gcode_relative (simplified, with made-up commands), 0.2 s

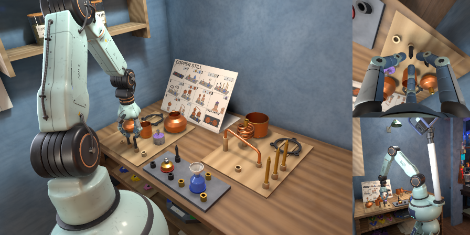R 240 -350 884, 0 0 -100, 100 3 0, 26, tips 0 -21 146, 18 10 146, -18 11 147. Base. Camera -579 149 1472, 64 -59 -49, -71 -70 -8

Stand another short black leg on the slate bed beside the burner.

G91 G1 X0.1 Y-0.1 Z-17.0 A0.0 B0.0 C0.0 S26.0
